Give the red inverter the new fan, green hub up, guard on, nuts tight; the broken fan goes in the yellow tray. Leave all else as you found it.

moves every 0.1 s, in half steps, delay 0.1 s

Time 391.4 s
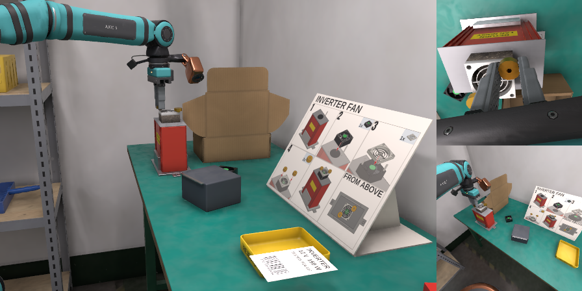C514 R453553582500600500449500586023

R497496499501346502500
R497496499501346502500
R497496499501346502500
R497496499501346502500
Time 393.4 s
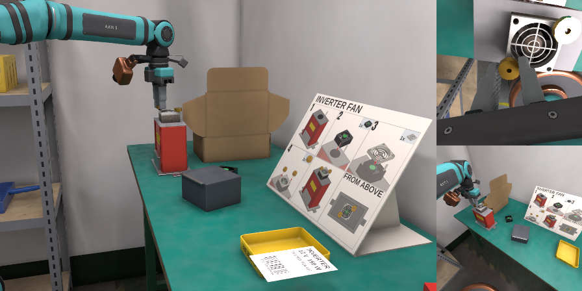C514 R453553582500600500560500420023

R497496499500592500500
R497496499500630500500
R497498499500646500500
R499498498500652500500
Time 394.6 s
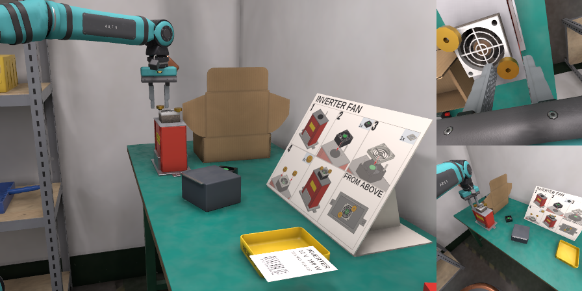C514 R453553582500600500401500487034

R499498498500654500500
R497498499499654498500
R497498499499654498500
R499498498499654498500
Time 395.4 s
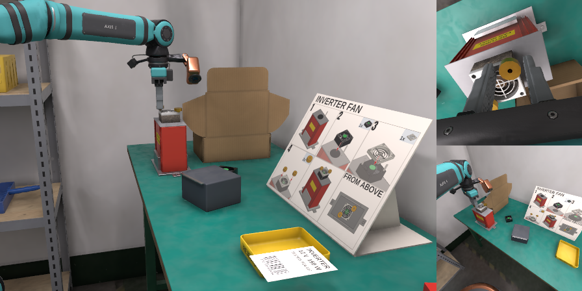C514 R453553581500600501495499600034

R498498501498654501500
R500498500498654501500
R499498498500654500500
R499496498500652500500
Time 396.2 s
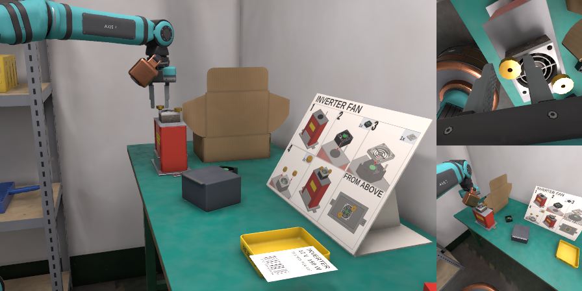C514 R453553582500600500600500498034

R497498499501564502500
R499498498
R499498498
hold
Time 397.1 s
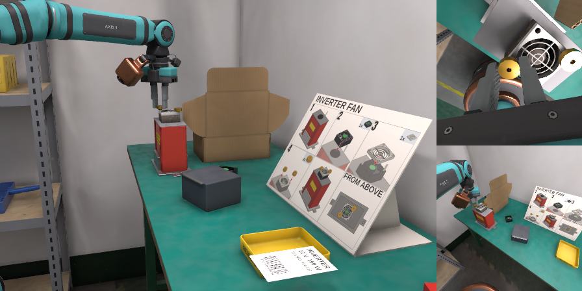C514 R453553581500600500592500461024

R497498499500492500500
R497498499500454500494
R497498499500410500500
R497498499500372500500
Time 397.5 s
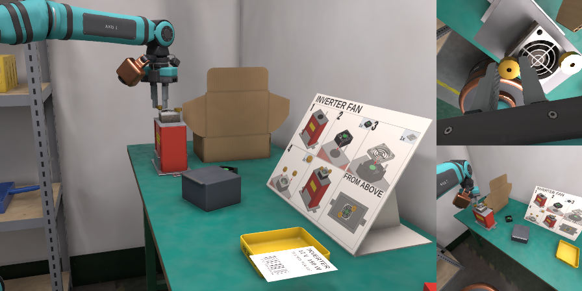C514 R453553581500600500596500471024

R497498499500354500500
R497496499500348500500
R496496499500346500500
R496496499502346499500
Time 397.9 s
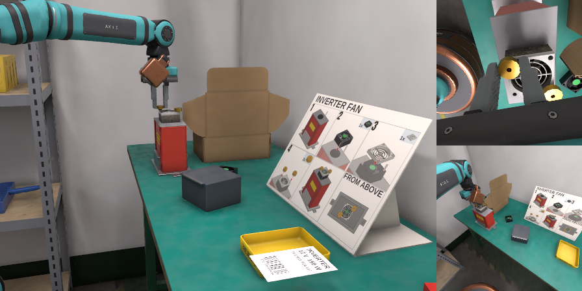C514 R453553581500600500590500544024

R496496499502344499500
R496496499502344499500
R496496499500344500500
R496496499500344500500
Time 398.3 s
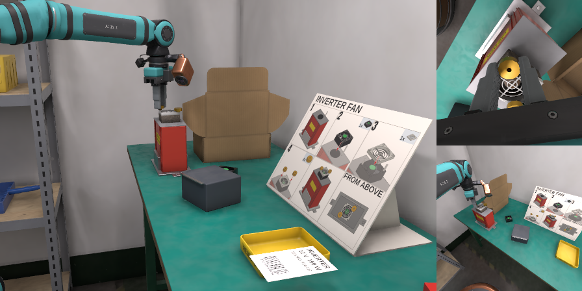C514 R453553582500600500529500596024

R497496499500344500500
R499496498502346499500
R497496499502346499500
R497496499502346499500
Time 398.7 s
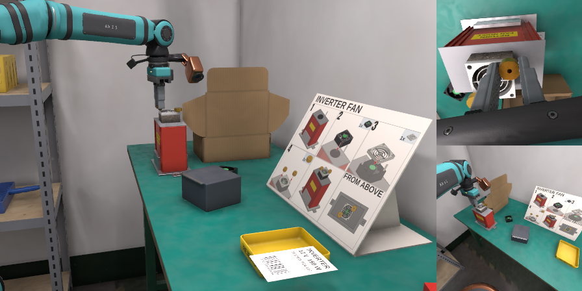C514 R453553581500600500449500586023

R497496499501346502500
R498496501501346502500
R498496501501346502500
R498496501501346502500
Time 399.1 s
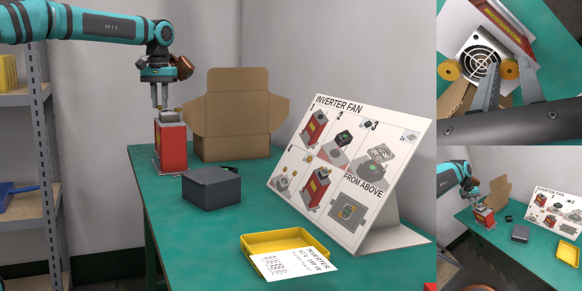C514 R453553581500600500402500521023

R498496501501346502500
R496496501501346502500
R496496499501346502500
R496496499501346502500
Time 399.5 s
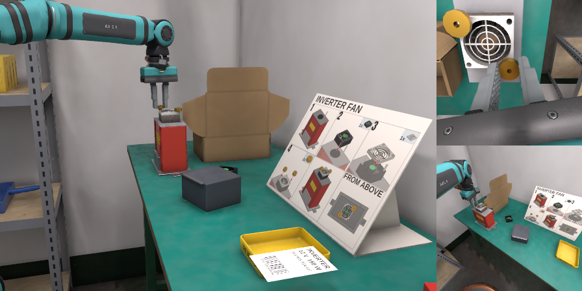C514 R453553581501600500418500443023

R496496499501346502500
R496496499501346502500
R496496499501346502500
R496496499498346501500
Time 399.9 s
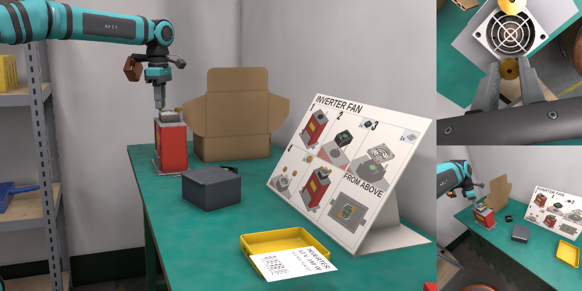C514 R453553582501600500486500401023

R495496497498352501500
R495496497498390501500
hold
hold
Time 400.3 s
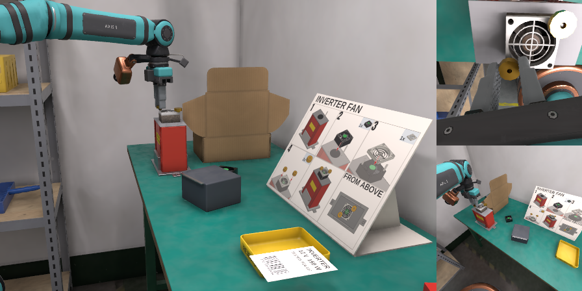C514 R453553582500600501555500417023

hold
hold
hold
R497498499500500500500
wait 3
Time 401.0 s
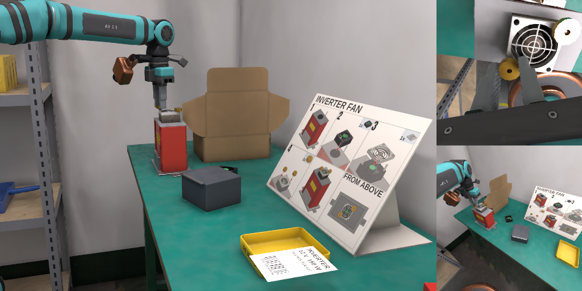C514 R453553582501600500561500421023

R499498498500500500500
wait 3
R497498499500508500511
R497498497500544500500
R495496497501584502500
R495496497501620502500
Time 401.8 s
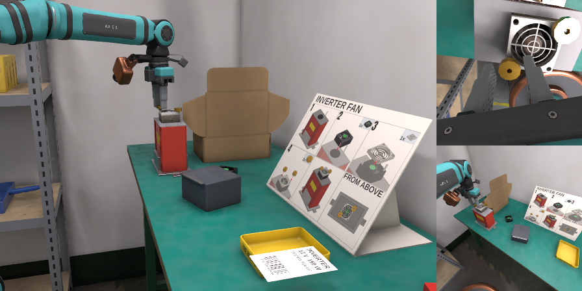C514 R453553582500600500558500418034

R497496497501640502500
R497498499500648500500
R499498498500652500500
R499498498500652500500
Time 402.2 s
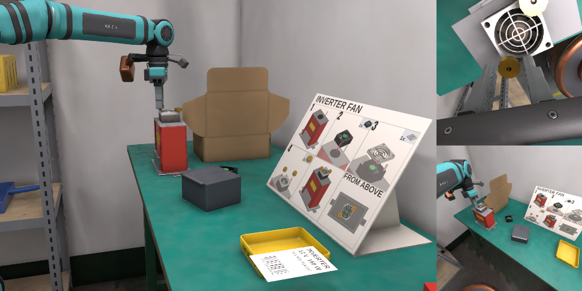C514 R453553582500600500494500400034

R499496498500654500500
R499496498500654500500
R497498499500654500500
R497498499500654500500
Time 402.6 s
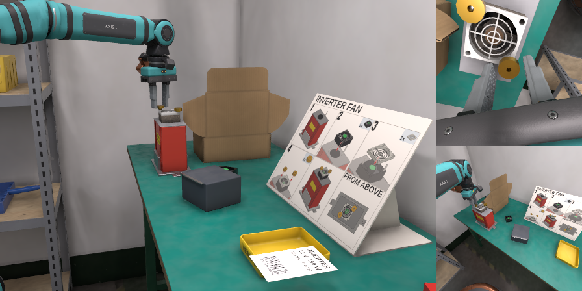C514 R453553582500600500423500436034

R497498499500654500500
R499498498499654498500
R499498498499654498500
R499498498499654498500
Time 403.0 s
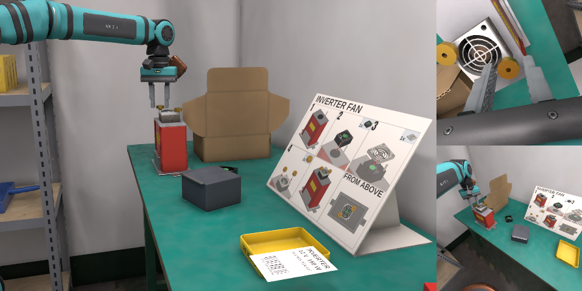C514 R453553582499600500401499513034

R497496499499654498500
R497496499500654500500
R497498499500654500500
R499498498500654500500
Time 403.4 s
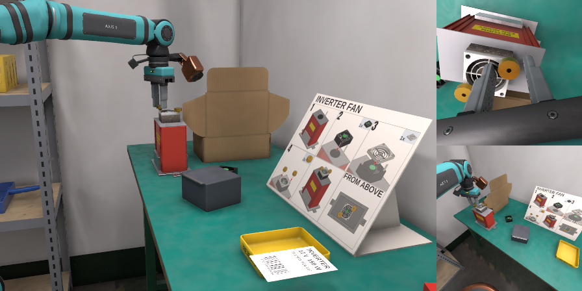C514 R453553582500600500442500582034

R499498498499654498500
R499498498498654501500
R499498498498654501500
R499498498500654500500
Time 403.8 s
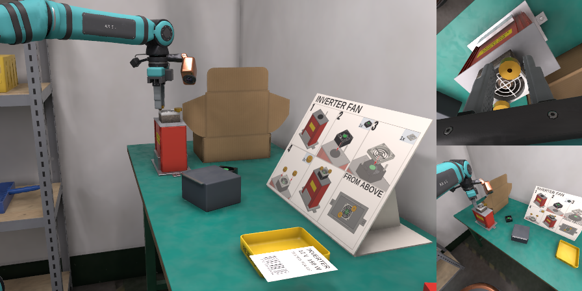C514 R453553582500600500521500598034

R499498498500654500500
R497496499500654500500
R497498499500654500500
R498498501498652501500
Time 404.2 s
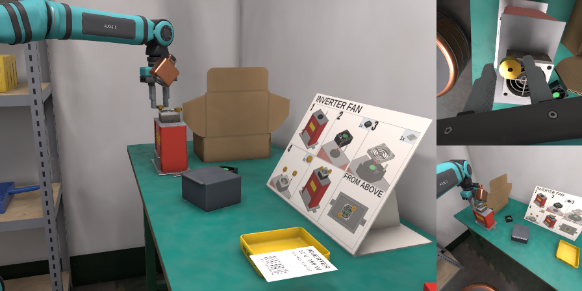C514 R453553581500600501586499551034

R499498498499650503500
R499498498501616502500
R499498498501572502500
hold
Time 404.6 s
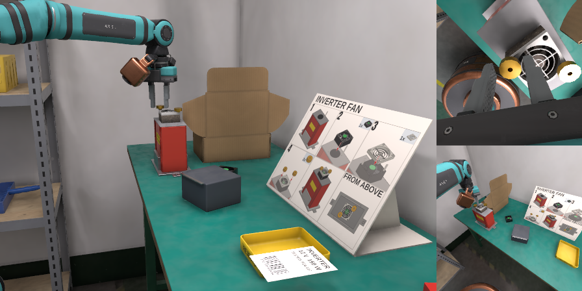C514 R453553582500600500597500475034

hold
hold
hold
R499496498500500500478
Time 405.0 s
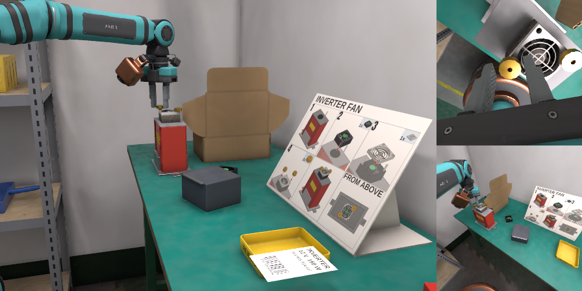C514 R453553582500600500592500462034

hold
hold
hold
R497498499500498500500
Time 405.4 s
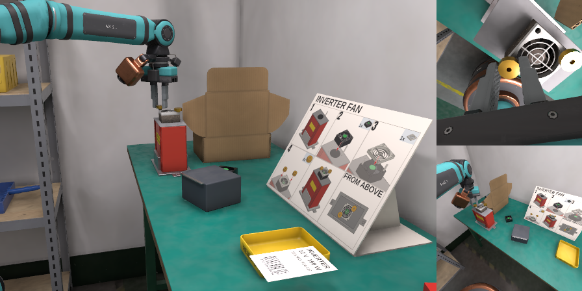C514 R453553582500600500592500462024

R497498499500464500500
R497496499500420500500
R497496499500380500500
R497496499500360500500
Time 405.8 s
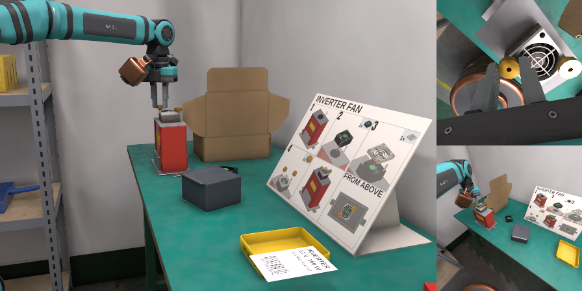C514 R453553582499600500599501483024

R497496499502352499500
R497496499502350499500
R497494499502348499500
R496494499502348499500
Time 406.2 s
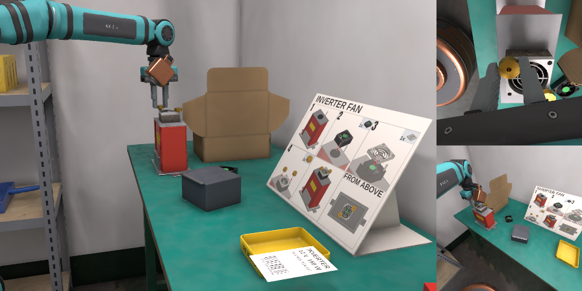C514 R453553582500600500582500557024

R496494499502348499500
R496494499502348499500
R496494499502348499500
R496494499502348499500
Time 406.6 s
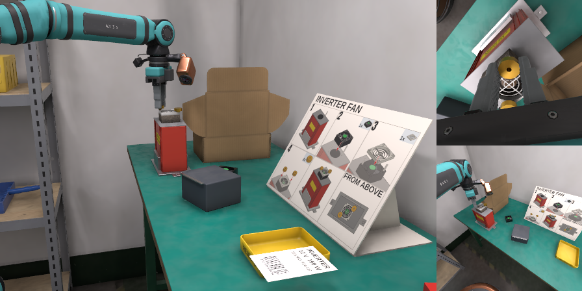C514 R453553582500600500516500599024

R496492499502348499500
R495492497502348499500
R495492497500348500500
R497494499500348500500
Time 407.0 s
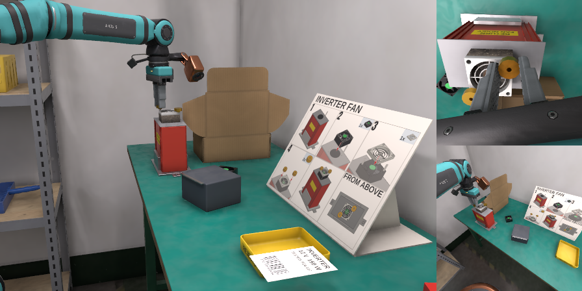C514 R453552582501600500440500580024

R497496499501348502500
R497496499501352502500
R497496499501384502500
hold
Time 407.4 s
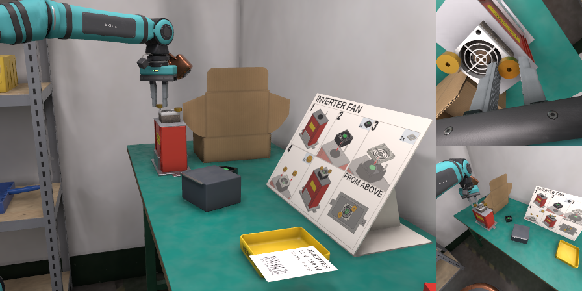C514 R453552582500600500401500512024

hold
hold
R497498499500496500500
hold
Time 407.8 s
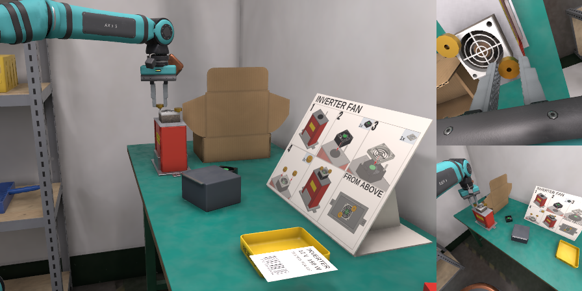C514 R453552582500600500400500491024

hold
R497488499
R497476499
R495462506
